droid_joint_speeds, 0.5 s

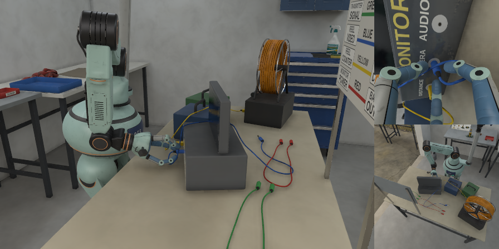R joints 66 61 133 94 81 7, 304 -181 48, 89 38 -26, -38 27 -89, 31, tips 0 -24 147, 19 11 146, -21 12 147. Torso joints 297. Base. Camera 605 -1088 493, -25 90 -34, 96 27 0

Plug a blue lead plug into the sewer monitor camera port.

[0.04, -0.01, 0.00, -0.04, -0.01, 0.01, 0.76, 0.000, 0.000, 0.000, 0.005, 0.000, 0.001, 0.000, 0.000, 0.000, 0.000, 0.000, 0.000, 0.000]
